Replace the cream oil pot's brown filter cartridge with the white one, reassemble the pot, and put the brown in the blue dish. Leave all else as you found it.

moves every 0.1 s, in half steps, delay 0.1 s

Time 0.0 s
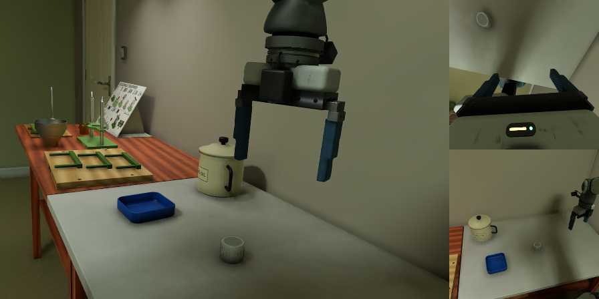C513 R520529356501600500581500441110e439432328

hold
R500494500
R500482500e500484500
R500466500e500466500
R500452500e500454500
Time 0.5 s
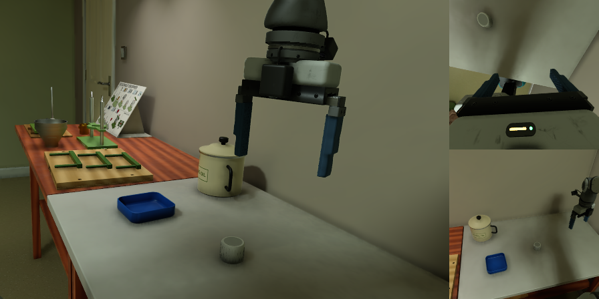C513 R520526356501600500581500441110e439431328

R500444500e496454499
R500448500e498456499
R500456500e500456500
R500460500e502456501
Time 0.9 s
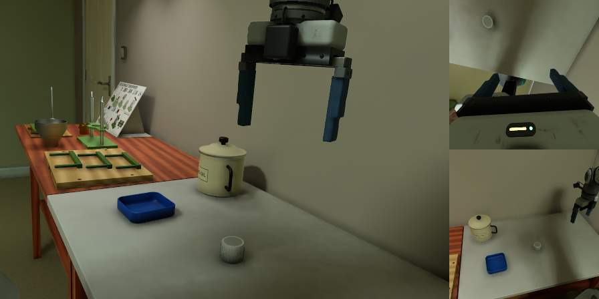C513 R520516356501600501581500441110e439422328

R500456500e500456500
R498456501e500456500
R500458500e500456500
R500468500e504458501
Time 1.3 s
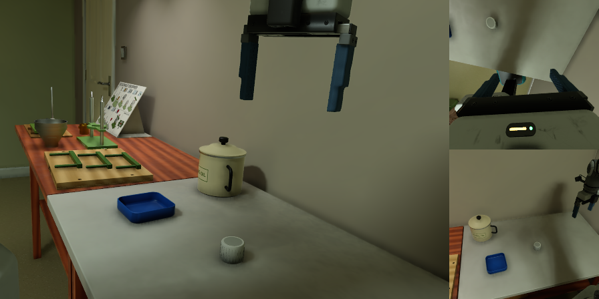C513 R520507356501600501581500441110e439413328

R500484500e504472501
hold
hold
hold
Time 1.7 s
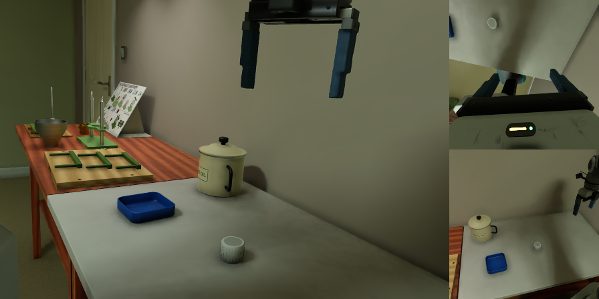C513 R520504356500600500581500441110e440407328

hold
hold
B505500500
B514500500
R502500501 B525500500
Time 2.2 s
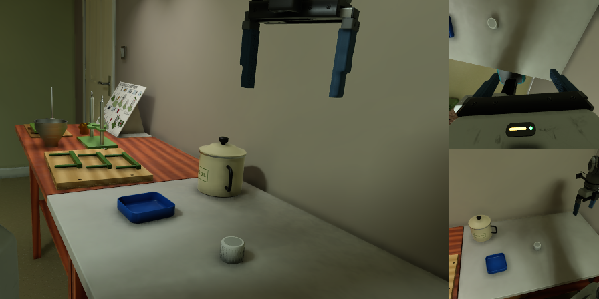C513 R520504356501600501581500441110e440407328

B534500500
B541500500
B543500500
B542500500
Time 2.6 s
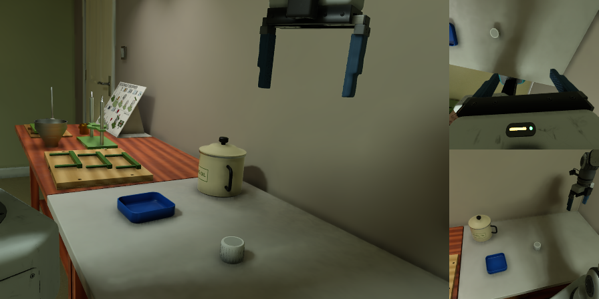C513 R528504366501600501581500441110e447407339

B537500500
B529500500
B517500500
hold
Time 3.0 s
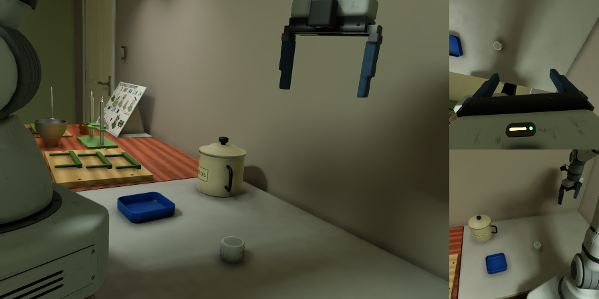C513 R537504379500600500581500441110e456407351

hold
hold
hold
R495506522500500500460
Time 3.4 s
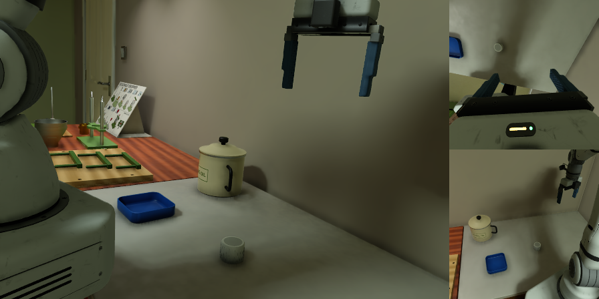C513 R538504380501600501581500441110e457407352

R487512545500500500460
R480520575500500500460
R477526595500500500460
R473528604500500500460
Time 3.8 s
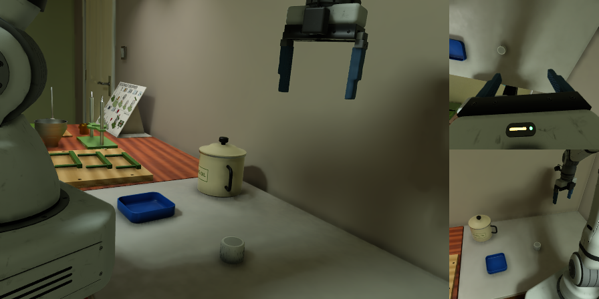C513 R536506388501600500581500441096e458408354

R472528608
R472528608
R472530608
R472530608
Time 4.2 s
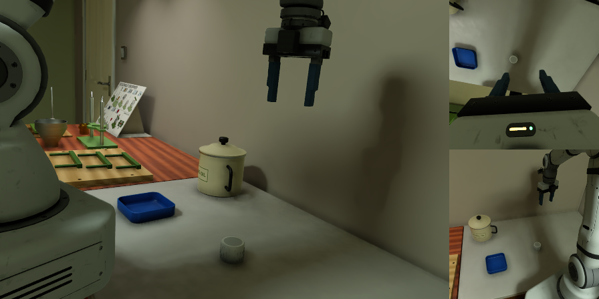C513 R530512410501600500581499441060e462410363

R472530608
R472530608
R472530608
R472528608
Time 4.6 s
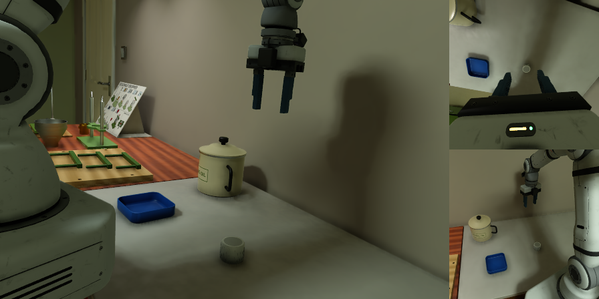C513 R524518432501600500581500441056e466415375

R472528608
R472530608
R472530608500500500500
R472530608
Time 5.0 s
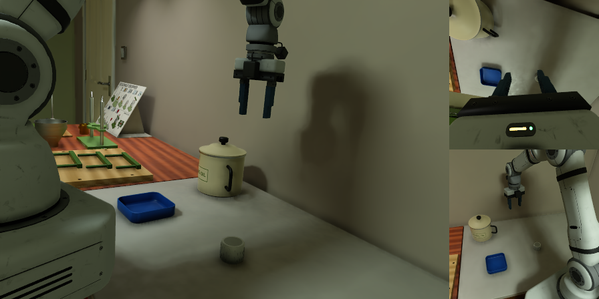C513 R518524454500600500581500441056e468422389

R472528608
R472528608
R472528608
R472530608
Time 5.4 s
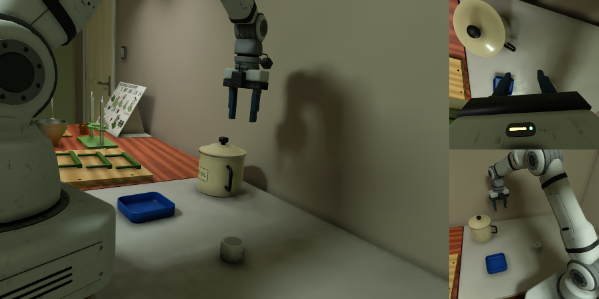C513 R513530477500600499581499441056e469433404

R472530608
R474530606
R475528602
R480522582
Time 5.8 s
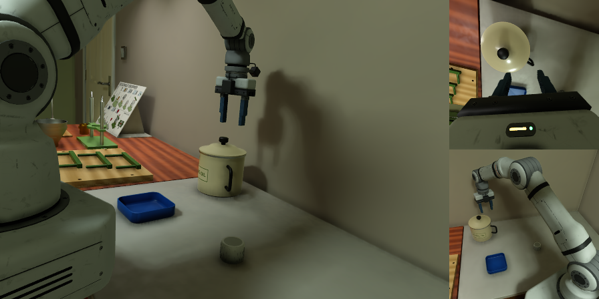C513 R507536499500600499581500441056e469448419

R485514555
R492506527
hold
hold
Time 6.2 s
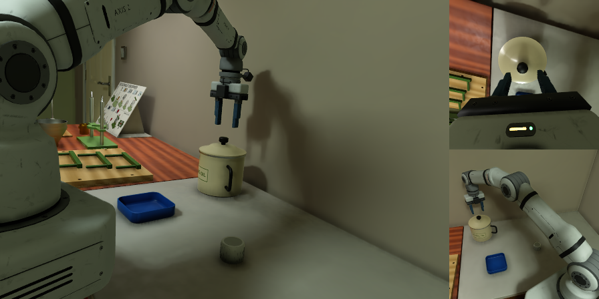C513 R503540511500600500581500441056e468461427

R500498500
hold
R500502500
R498520501
R496542501
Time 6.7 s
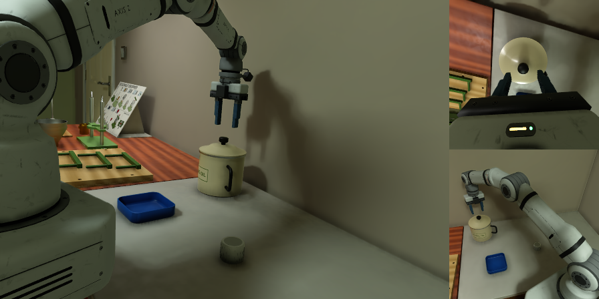C513 R503540512500600500581500441056e468461428

R496560501
R498562501500500500465
R500550500
R500532500
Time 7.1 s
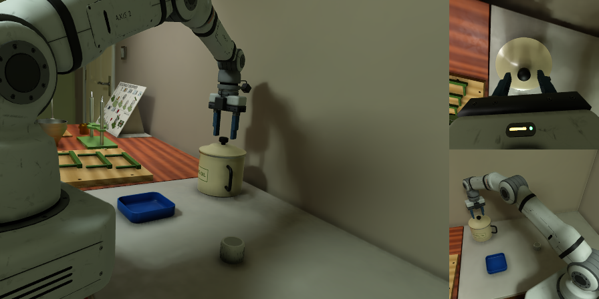C513 R503551512500600500581500441054e469465429

R500516500
hold
R499500498
hold
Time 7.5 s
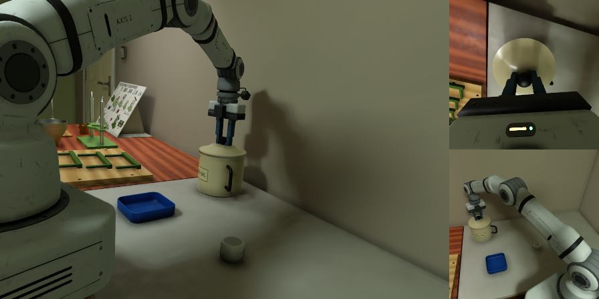C513 R503555512500600500581500441029e469467430

hold
hold
R499482498
R499462498
R496436501
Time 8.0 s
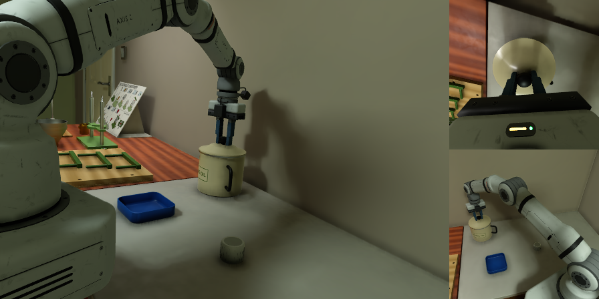C513 R503554512500600499581500441029e469467430

R485426498
R452438490
R416462480
R391486477
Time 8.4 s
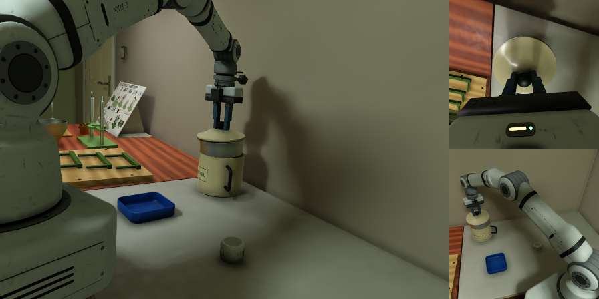C513 R497542511501600500581499441029e466459427

R388506475
R392518474
R395522476
R408540479
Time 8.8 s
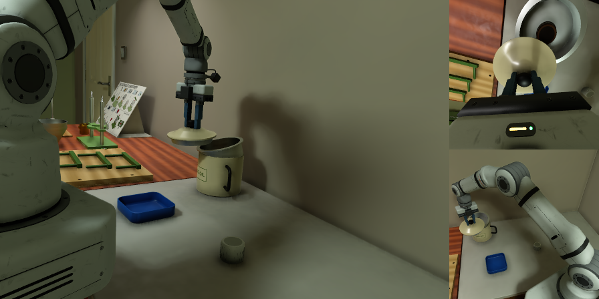C513 R475543506500600500581500441029e455447423

R426562484
R451588488
R469602493
R482610494
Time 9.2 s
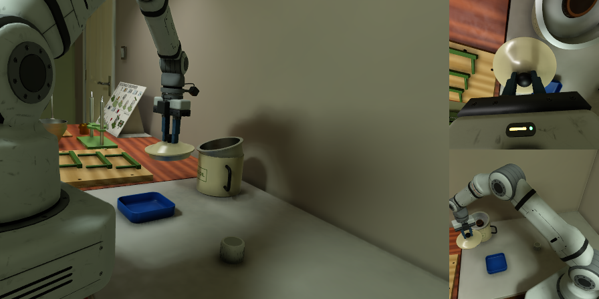C513 R461557503500600500581500441029e448447425

R487606497
R493588498
R498566499
R500542500
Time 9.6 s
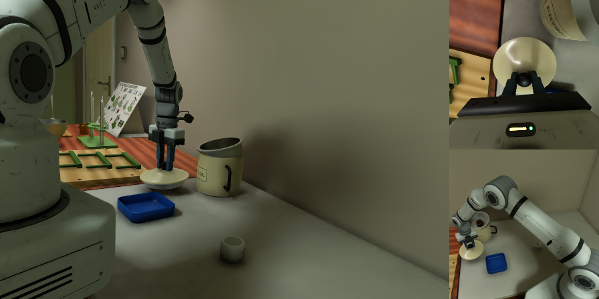C513 R459578502500600500581500441029e448458432

R500526500
hold
R501504498
hold
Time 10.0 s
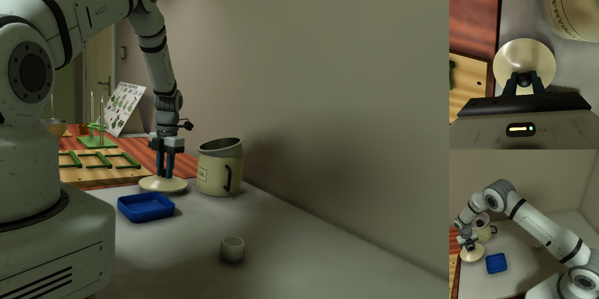C513 R459582502499600500581501441029e448462433

hold
R500498500500500500490
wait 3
R500500500500500500515
hold
hold
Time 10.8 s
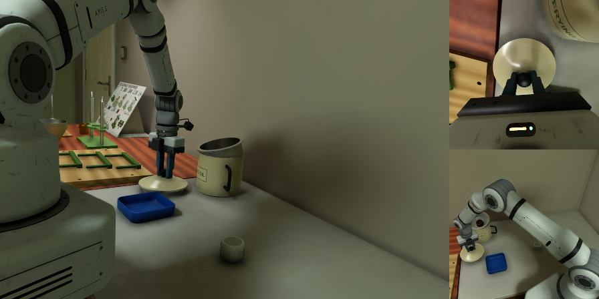C513 R459582502499600500581501441029e448461433

hold
hold
hold
R500492500
R499476498499500498500
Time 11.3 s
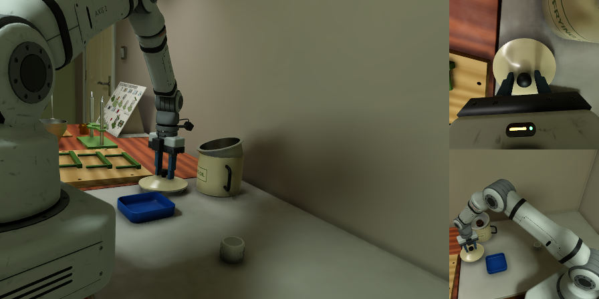C513 R459582502499600500581501441044e448462433

R504452499500500494500
R511424501502500485500
R524406504503500479530
R537400507503500481500
